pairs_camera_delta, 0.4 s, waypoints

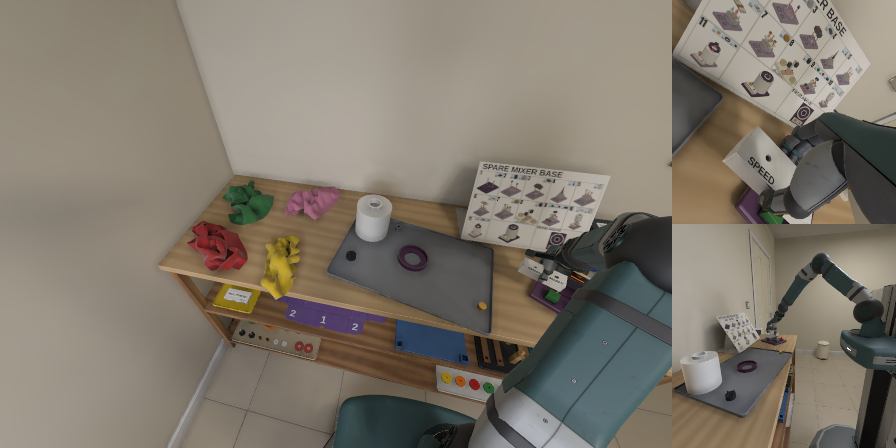R 635 148 793, 8 74 67, 62 -57 55, 40, tips 15 19 124, 24 74 125, 6 74 125. Base. Camera 780, 0 -70 -71

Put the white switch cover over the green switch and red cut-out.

position x=+60 y=+41 z=-32 rotation rx=+0.1 ry=+4.9 rz=+4.6 grip=-15 thumb thumb_x=+2 thumb_y=+24 thumb_z=-6 index index_x=-1 index_y=-13 index_z=-3 middle middle_x=-1 middle_y=-12 middle_z=-3 | base forward=+0 left=+0 turn_left=+0.0
